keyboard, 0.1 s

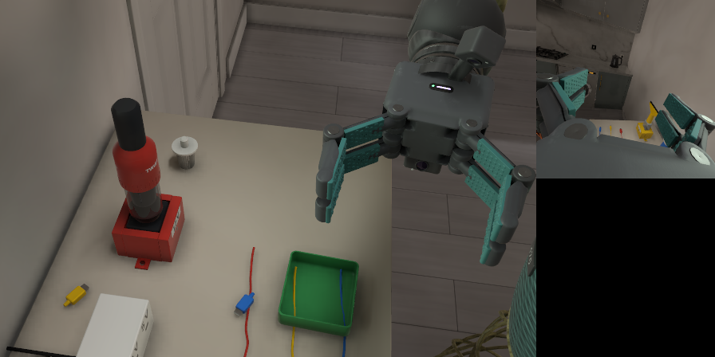R 107 331 257, -34 7 -94, -94 5 34, 112. Camera 1663, 2 74 67, 100 -2 0

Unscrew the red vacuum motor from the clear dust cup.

-
